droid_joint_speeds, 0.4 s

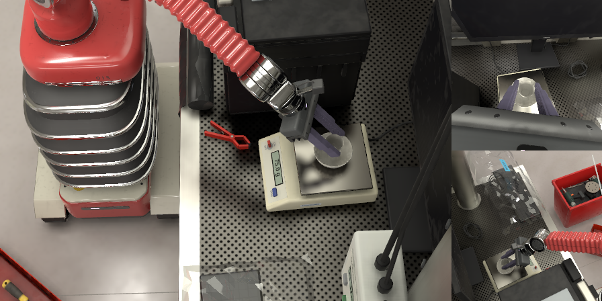R joints -51 39 76 28 31 -43, 485 683 155, 17 61 -78, 96 -27 0, 43. Camera 1271 473 1696, -45 -2 -89, 2 100 -4

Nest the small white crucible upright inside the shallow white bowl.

[0.00, 0.05, 0.08, 0.13, -0.12, -0.14, 0.77]
